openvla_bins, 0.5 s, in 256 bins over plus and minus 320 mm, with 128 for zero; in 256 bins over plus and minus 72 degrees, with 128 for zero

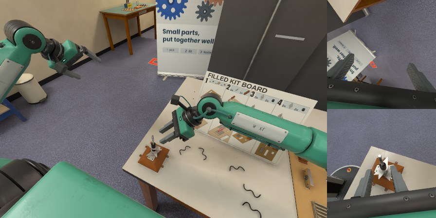R -2 101 538, -71 54 46, -7 -70 71, 37. L -316 -169 590, 32 15 93, -83 51 21, 110. Base. Camera 1385, 0 -72 -70

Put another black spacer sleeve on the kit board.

128 132 132 127 128 128 86 128 128 128 128 128 128 255 128 128 128
